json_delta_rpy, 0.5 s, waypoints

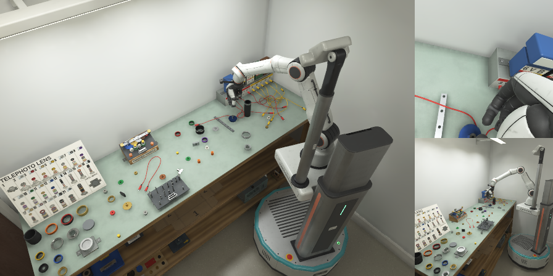R 601 315 940, -33 11 -94, 94 -5 -34, 6, tips 24 47 154, 25 87 157, 9 62 105, -14 57 93, -30 56 84. Base. Camera -751 734 2110, 69 -12 -72, -24 -97 -7

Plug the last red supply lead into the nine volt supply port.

{"arm": {"position": {"x": -115.1, "y": 174.1, "z": 4.3}, "rotation": {"roll": 6.3, "pitch": -2.4, "yaw": 33.2}, "grip": 0.04, "thumb": {"thumb_x": 0.1, "thumb_y": 0.1, "thumb_z": 0.0}, "index": {"index_x": -0.3, "index_y": -0.5, "index_z": -0.5}, "middle": {"middle_x": -0.1, "middle_y": 0.3, "middle_z": 0.5}, "ring": {"ring_x": 0.0, "ring_y": 0.6, "ring_z": 0.0}, "little": {"little_x": 0.3, "little_y": 0.0, "little_z": 0.1}}, "base": {"forward": 0.1, "left": 0.1, "turn_left": 0.0}}
